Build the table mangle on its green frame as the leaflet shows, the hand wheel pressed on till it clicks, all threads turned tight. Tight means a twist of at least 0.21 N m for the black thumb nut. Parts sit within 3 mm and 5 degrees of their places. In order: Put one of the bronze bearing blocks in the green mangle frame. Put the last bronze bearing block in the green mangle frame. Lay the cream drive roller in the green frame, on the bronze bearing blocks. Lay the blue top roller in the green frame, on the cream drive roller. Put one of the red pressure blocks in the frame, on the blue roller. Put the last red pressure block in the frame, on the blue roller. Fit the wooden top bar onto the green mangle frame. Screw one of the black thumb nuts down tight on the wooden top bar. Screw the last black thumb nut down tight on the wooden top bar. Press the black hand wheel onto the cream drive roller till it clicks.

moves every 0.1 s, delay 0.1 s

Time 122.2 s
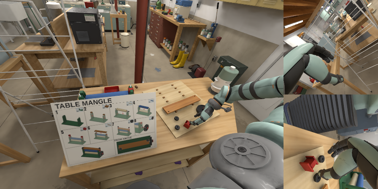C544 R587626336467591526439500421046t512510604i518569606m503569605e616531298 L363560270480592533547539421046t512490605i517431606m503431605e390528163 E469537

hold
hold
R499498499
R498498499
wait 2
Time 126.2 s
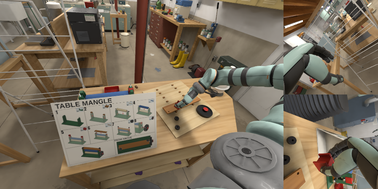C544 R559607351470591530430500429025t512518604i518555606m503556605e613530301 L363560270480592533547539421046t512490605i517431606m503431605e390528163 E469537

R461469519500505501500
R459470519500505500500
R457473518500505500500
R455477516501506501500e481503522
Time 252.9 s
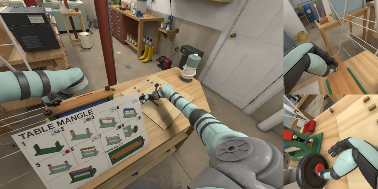C544 R508635366433513427443553562047t513510604i518569606m503569605e575598316 L417599333476589539585500553000t512464604i518458605m503458605e419534266 E469537

R502498493505495501500
hold
R500498498
hold
R499499498
R494501492
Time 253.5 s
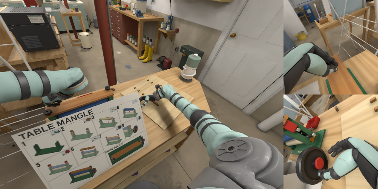C544 R509635365436516425439550562047t513510604i518569606m503569605e576598316 L417599333476589539585500553000t512464604i518458605m503458605e419534266 E469537

R488503486500501500500
R486503486
R488501488
R491499490
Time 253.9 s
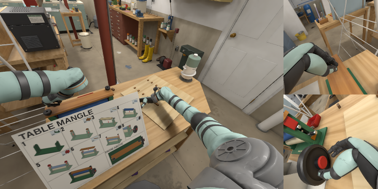C544 R504637360436516425440550562047t513510604i518569606m503569605e577602313 L417599333476589539585500553000t512464604i518458605m503458605e419534266 E469537

R492498491
R495498494
R498498497
hold
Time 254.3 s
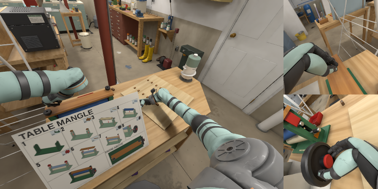C544 R501637357436516425440550562047t513510604i518569606m503569605e578602312 L417599333476589539585500553000t512464604i518458605m503458605e419534266 E469537

hold
Rt500503500i500498500m500498500 Li500502500
Rt500506500i500496500m500495500
Ri500495500
Rt500504500i500495500m500495500 Li499503499
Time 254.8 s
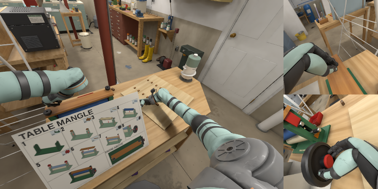C544 R501637357436516425440550562039t513514604i518566606m503565605e578602312 L417599333476589539585500553000t512464604i519458606m503458605e419534266 E469537

Rt500504500i500494500m500495500
Ri500494500m500495500
Rt500503500i500494500m500495500
Rt500503500i500494500m500495500
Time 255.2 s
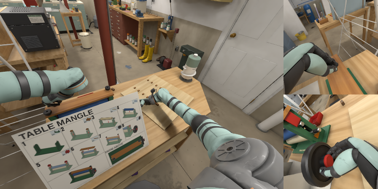C544 R501637357436516425440550562030t513517604i518560606m503560605e578602312 L417599333476589539585500553000t512464604i518458605m503458605e419534266 E469537

Rt500503500i500499499m500495500
Rt499500500i500498499m501500500
Rt501514497i499490497m500497498
Rt503528491i499480494m500492497
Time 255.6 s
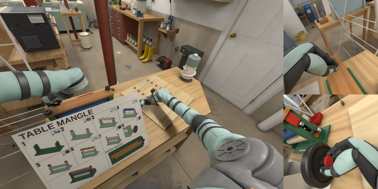C544 R501637357436516425440550562028t513517604i518558605m504558605e578602312 L417599333476589539585500553000t512464604i518458605m503458605e419534266 E469537

R500497499500501500500t505538483i499474490m500487495
R500490501t504535485i499476490
R500483505500502500500t503528490i499480493m501489496
R495485512500505499500t502526491i499482494
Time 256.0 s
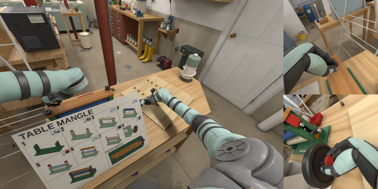C544 R501634358435516426441550563023t513521604i519555605m503557605e579601312 L417599333476589539585500553000t512464604i518458605m503458605e419534266 E469537

R489491517501508499500t503528489i498481493 Li500502499
R485496520501509499500t504532487i499478492m501488496
R484498520501509499500t505535484i498476490m501486495
R484499518501508499500t505537483i498476489
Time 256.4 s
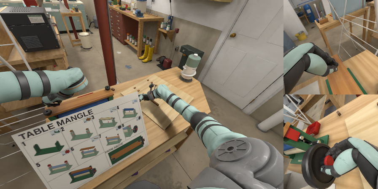C544 R496632367427517434449550570023t512520604i519555605m504557605e574600315 L417599333476589539585500553000t512464604i519458605m503458605e419534266 E469537

R484500517501506500500m500485494
R484500517
R485499514
R491499508500501499500
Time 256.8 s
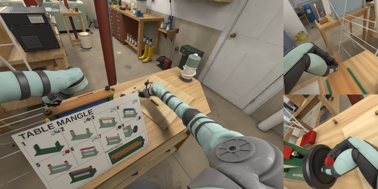C544 R489633375423518439454550573023t512520604i514555605m502556605e563598319 L417599333476589539585500553000t512464604i519458605m503458605e419534266 E469537

hold
hold
R500497498
hold
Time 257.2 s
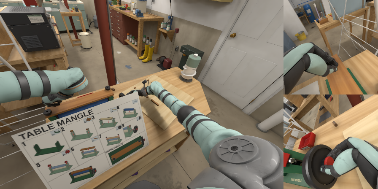C544 R488633377422518440455550574023t513520604i514555605m502556605e562597320 L417599333476589539585500553000t512464604i519458605m503458605e419534266 E469537

R499497499498502503500 L499501498
R498496499497504507500t503537482m502488495 L499503498
R497496498497503506500 L500503499
R496497496498502503500 L500501499
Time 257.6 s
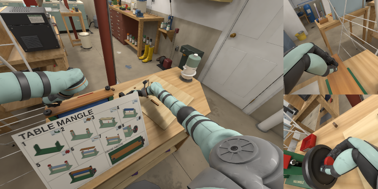C544 R487633377419512442454550574023t513520604i514555605m502556605e562599319 L417600333476589539585500553000t512464604i519458605m503458605e419535266 E469537

R495496496499501502500 L500501498
R495496496 L500501498
R495497495500500501500 L499502498
R495498495 L499503498
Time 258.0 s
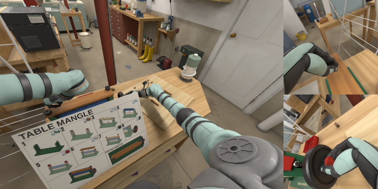C544 R485632376418509443454550573023t513520604i514555605m502556605e561600318 L417601333476589539585500553000t512464604i519458605m503458605e419536266 E469537

R495498495 L500503499
R495498495 L500503499
R495498495t502537483i503475489 L500503498
R495497495 L500503498
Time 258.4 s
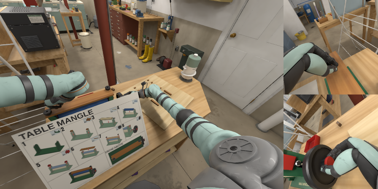C544 R483632375418508443454550573023t513520604i514555605m502556605e561601317 L417603333476589539585500553000t512464604i519458605m503458605e419537266 E469537

R496497495 L500504498
R496498496 L499504498
R495498496i500477490m501484494
R495498496
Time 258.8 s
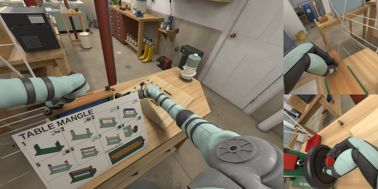C544 R481632374418508443454549573023t507521604i517554605m503558605e561601317 L417605333476589539585500553000t512464604i519458605m503460603e419538267 E469537

R495498496t509535483m501483493
R495498496
R496498496t511535483i497480491
R496497496
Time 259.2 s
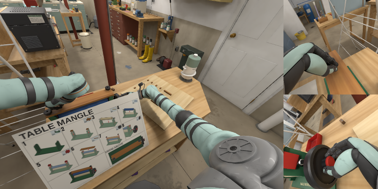C544 R479632373418508443454550573022t507521603i520553605m502559606e560602317 L417605333476589539585500553000t512465604i519458605m503460603e419538267 E469537

R495497496
R496498496
R496498496
R495498496t509536483
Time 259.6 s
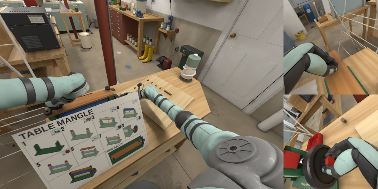C544 R477632372418508443454550574022t510521604i519553605m502558605e560602316 L417604333476589539585500553000t512464604i519458605m503460603e419538267 E469537

R495498496
R494498495
R494497494e499498502
R492497494
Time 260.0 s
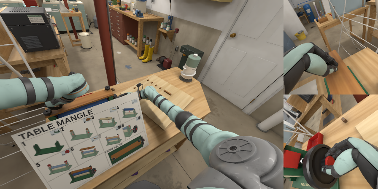C544 R476632371418509443454549574022t511521604i519553605m502557605e560602316 L417604333476589539585500553000t512464604i519458605m503459603e419538267 E469537

R491497493
R490497492
R489497491t506536483i498477489m502487495
R487497490
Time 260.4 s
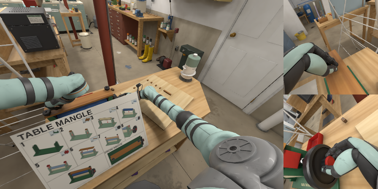C545 R475632371418508444455550574022t511521604i519553605m502557604e560602316 L416604333476589539585500553000t512464604i519458605m503459603e418538266 E469537

R499498498500500500500 L498499498
R500498498500499500500
hold
hold
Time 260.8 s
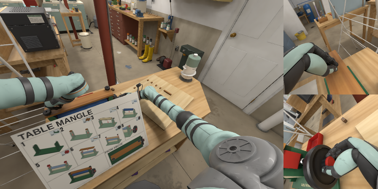C544 R477632371418509444454550574022t509520604i517553604m503557605e561602316 L417604333476589539585500552000t512465604i519458605m503460603e419538266 E469537

Lt500498499m500499501
hold
R497497497
R496497496 L499500498
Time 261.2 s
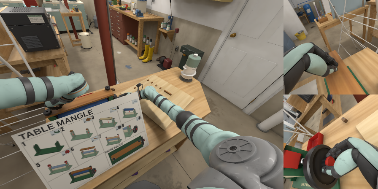C544 R476632371418509443454550574022t509520604i517553604m503557605e561602316 L417604333476589539585500553000t512465604i519458605m503459604e419538266 E469537

R495497495 L499501498
R494497494
R492497494 L499502498
R491498493 L499503498
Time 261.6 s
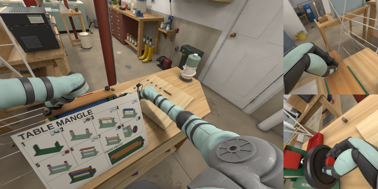C545 R476632371418509444455550574022t509520604i517553604m503558605e560602316 L416604333476589539585500553000t512465603i519458605m503459604e418538266 E469537

R490498492
R488497491 L499504498
R487497490
hold
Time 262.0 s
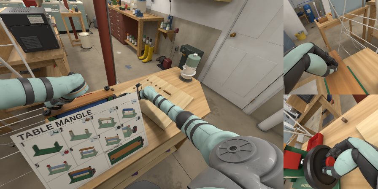C545 R475632371417509444455550574022t508520604i517552604m503557604e560602316 L416605332475589539585501553000t512465603i519458605m503459603e417538266 E469537

hold
hold
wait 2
R489498491
R491498492
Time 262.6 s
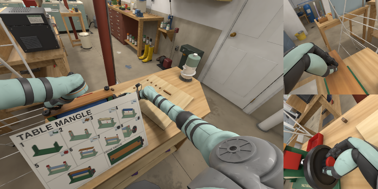C545 R475632371417509444455550574022t508520604i517552604m503557604e559602315 L415605332476589539585500553000t512465603i519458605m503460603e417538266 E469537

R492498493
R493498494
R495498494 L500503498
R496498495
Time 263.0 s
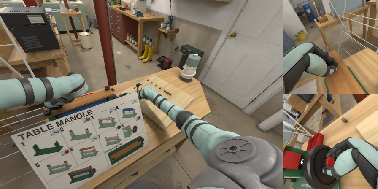C545 R476632371418508444455550574022t508520604i517552604m503557604e560602316 L416605333476589539585500553000t512465604i519458605m504461603e418538266 E469537

R496498495
Lt501497499
Li499503499
Lm500497502
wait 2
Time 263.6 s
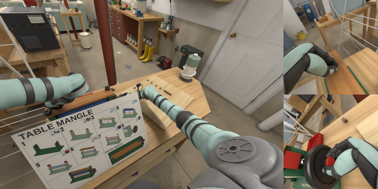C544 R476632371418508444454550574022t508520604i517552604m503557604e560602316 L416605333476589539585500553000t512465604i518458605m504461602e418538266 E469537

R498498497
R501498498
R503498500 Li500502499
R504498501
Lt500497499
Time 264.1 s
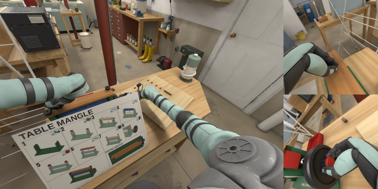C544 R477632372418508443454550574022t509520604i517553604m503557605e561602316 L417605333476589539585500553000t512465604i518458605m504462602e419538267 E469537

hold
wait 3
R503498501
R504498502 Lt500498499m499497503
hold
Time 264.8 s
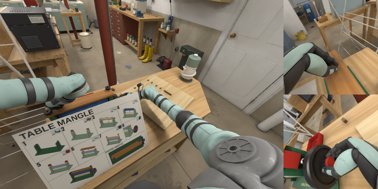C544 R478632372418508443454549574022t509520604i517553604m503557605e561602317 L417605333476589539585500553000t512465604i519458605m504461602e420538267 E469537

hold
R500498499
Rt507536484m501486495
hold
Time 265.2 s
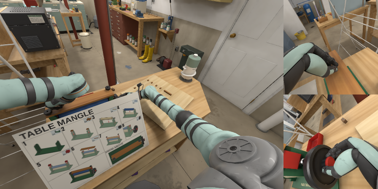C544 R477632372418508443454549574022t509520604i517553604m503557605e561602317 L417605333476589539585500553000t512466603i519458605m503461602e419538267 E469537

hold
R500498499
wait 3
Rt507535485i499478490 L501501498
Rt503518495i500489496m500493498 L502489497t500501500i500498501m499493503
Rt500499500i499500500m500499500 L503475495t500515502i500485503m499484504
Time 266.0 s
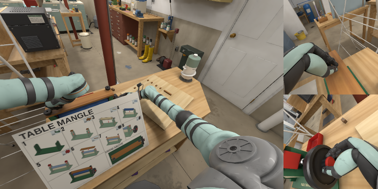C544 R477632372418509443454550574022t509520604i520552604m504557605e561602317 L417604333476589539585500553000t512466603i519458605m503460603e419537267 E469537

Ri498502500m500501500 L502461495t500529501i502472501m499474502
Rt500499500i499502500m500502500 L502454495t500530500i500473500m501474500
Rt501499500i499502500m500503500 L501451496i499478498
R502498499t501498500i499503500m500503500 L500451498m501487499
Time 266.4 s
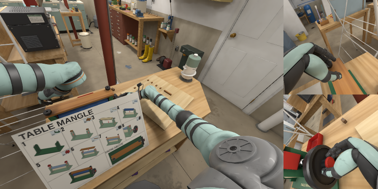C544 R477632372418508443454550574028t508517604i518555605m504560605e561602316 L418585331476589539585500552051t512494604i519430607m503431606e420523263 E469537

R513498506t502493500i499511500m500510500 L500459499t500503500i499495499
R524496514t503491500i500516500m500511500 L499469499
R525486516t503493500i500511500m500507500 L500483499
R521474512t502497500m500502500 L500494499
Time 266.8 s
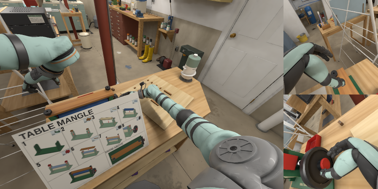C544 R484631377418508443454550574045t511510604i517567605m504569605e562599319 L418572331476589539585500553060t512497604i518425606m503424605e421516261 E469537

R512461506 Lt501500500
R504452501
R500449498
R500448498
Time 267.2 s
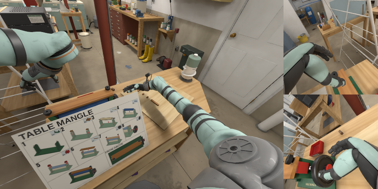C544 R489613379418509443454550574048t512509604i517570605m504570605e571593321 L418571331476589539585500553060t513497604i518425606m503424605e421515260 E469537

R500450498
R499452499
R499459499
R500469498
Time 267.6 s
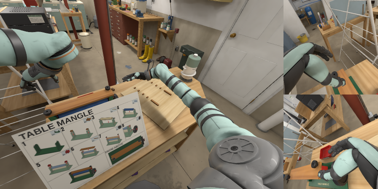C544 R489593379418509443454550574048t512509604i517570605m504570605e575585324 L418571331476589539585500553060t513497604i518425606m503424605e422516260 E469537

R500482498
hold
hold
hold
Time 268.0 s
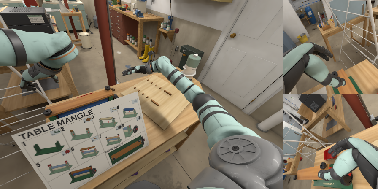C544 R489587379418508443454550574048t512509604i517570605m504570605e576583325 L418571331476589539585500553060t513497604i518425606m503424605e422516260 E469537

hold
hold
hold
hold
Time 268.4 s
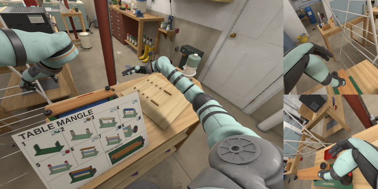C544 R489587379418508443454550574048t512509604i517570605m504570605e576583325 L418571331476589539585500553060t513497604i518425606m503424605e422516260 E469537

hold
hold
hold
hold
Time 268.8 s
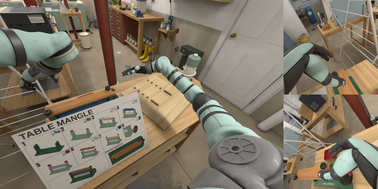C544 R489587379418508443454550574048t512509604i517570605m504570605e576583325 L418571331476589539585500553060t513497604i518425606m503424605e421516260 E469537

done
